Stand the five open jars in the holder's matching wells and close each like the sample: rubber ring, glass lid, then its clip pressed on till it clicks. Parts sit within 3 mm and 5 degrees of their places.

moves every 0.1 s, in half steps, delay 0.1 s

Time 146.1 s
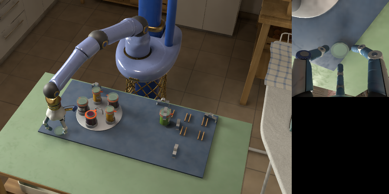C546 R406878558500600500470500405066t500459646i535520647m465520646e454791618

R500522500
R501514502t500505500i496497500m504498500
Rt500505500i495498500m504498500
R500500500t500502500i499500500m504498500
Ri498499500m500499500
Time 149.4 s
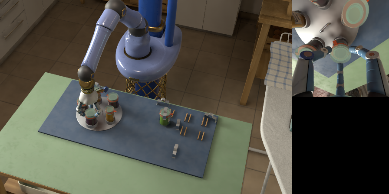C546 R444863571500600500496500400052t500466646i530517647m470517646e475755631

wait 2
Rt500507498i491494497m510495497
Rt500502499i497498499m503498499
Rt500499500i501500500m499500500
Rt500499500i501501500m499501500
Rt500498500i501501500m498501500
Rt500498500i502501500m498501500
Rt500495500i504502500m496502500
hold
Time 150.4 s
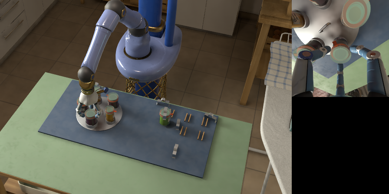C546 R444863571500600500496500400059t500463647i533519647m467519647e475755631

hold
hold
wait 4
R501486502t500505500i495497500m505497500
R503470501500498500500t500511500i490495500m510495500
R517458507500490500500t500512500i490494500m510494500
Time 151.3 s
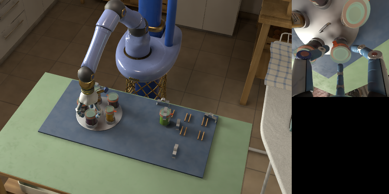C546 R444862571500600500496500400064t500460647i535520647m465520647e475754631

R536454514500480500500t500505499i493496498m507496498
R561462525500474500500t500501500i499499500m501499500
R582476532500472500500t500502499i497499499m502499499
R594488537502472499500t500511497i488493496m512493496
R596496538502474499500t500501501i499500501m501500501
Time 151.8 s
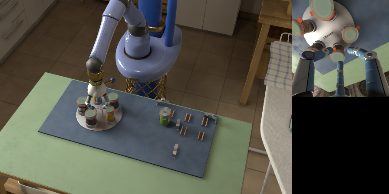C546 R458852576499600499517499401041t500471646i525514646m475514646e484744641

R594502537502476499500t500503499i496498499m504498499
R594504537502478499500t500496502i505503503m495503503
R594506537501478497500m497502501
R594508537501478497500t500497501
R594510537502480499500i502501500
